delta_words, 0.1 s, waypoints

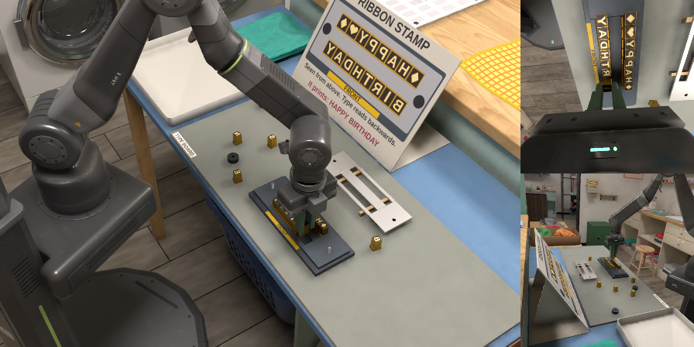R 81 996 810, 0 100 0, 85 0 53, 15. Base. Camera 1072, -1 72 69, 100 1 0

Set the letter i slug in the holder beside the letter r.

R down 6 cw 1 close 15 B500500500
